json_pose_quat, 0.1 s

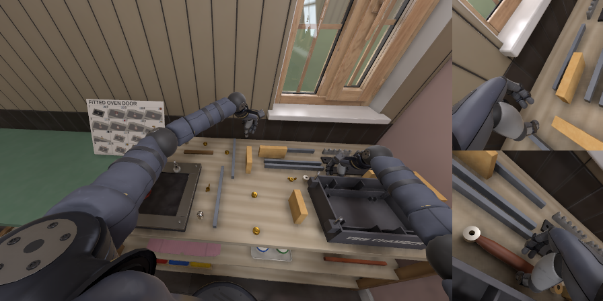R 736 -213 39, -13 -5 -99, 92 37 -14, 32, tips 15 23 125, 23 70 126, 6 70 125, -10 40 66, -21 39 59. L 738 207 153, 0 0 -100, -97 22 0, 29, tips 15 -24 125, 24 -69 125, 6 -69 126, -10 -40 66, -21 -39 60. Base. Head 26 42. Camera 125 37 598, 67 33 -67, 44 -90 0
{"right": {"position": [0.736, -0.213, 0.039], "rotation": [0.040, -0.560, -0.825, 0.056], "gripper": 0.032, "thumb": [0.015, 0.023, 0.125], "index": [0.023, 0.070, 0.126], "middle": [0.006, 0.070, 0.125], "ring": [-0.010, 0.040, 0.066], "little": [-0.021, 0.039, 0.059]}, "left": {"position": [0.738, 0.207, 0.153], "rotation": [0.001, 0.623, -0.782, 0.001], "gripper": 0.029, "thumb": [0.015, -0.024, 0.125], "index": [0.024, -0.069, 0.125], "middle": [0.006, -0.069, 0.126], "ring": [-0.010, -0.040, 0.066], "little": [-0.021, -0.039, 0.060]}, "base": [0.000, 0.000, 0.000], "head": [0.456, 0.735]}

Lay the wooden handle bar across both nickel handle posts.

{"right": {"position": [0.736, -0.214, 0.020], "rotation": [0.040, -0.564, -0.823, 0.055], "thumb": [0.015, 0.023, 0.124], "index": [0.024, 0.070, 0.125]}, "left": {"gripper": 0.030, "ring": [-0.010, -0.040, 0.065], "little": [-0.021, -0.039, 0.059]}}
